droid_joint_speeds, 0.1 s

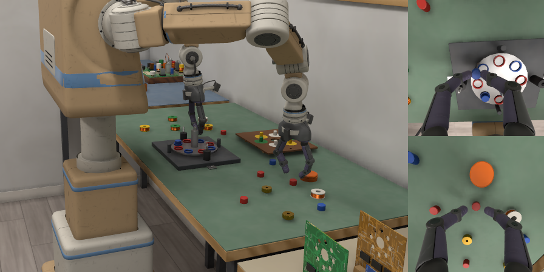R joints 101 35 -129 88 -49 6 -152, 457 -313 41, 12 7 -99, 42 -91 -1, 31, tips 0 -24 146, 0 24 147. L joints 97 -2 -111 103 -71 -6 -77, 337 62 64, 14 1 -99, 0 -100 -1, 14, tips 0 16 145, 0 -15 146. Torso joints 557. Base. Camera -310 -1436 543, 39 87 -30, 92 -40 3

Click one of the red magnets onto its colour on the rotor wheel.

[-0.19, -0.06, -0.02, -0.14, 0.13, -0.06, -0.05, 0.83, 0.000, 0.000, 0.000, 0.000, 0.000, 0.000, -0.14, -0.18, -0.07, -0.28, 0.06, -0.05, -0.08, 1.00, 0.000, 0.000, 0.000, 0.000, 0.000, 0.000, 0.000, 0.000, 0.000, 0.00]
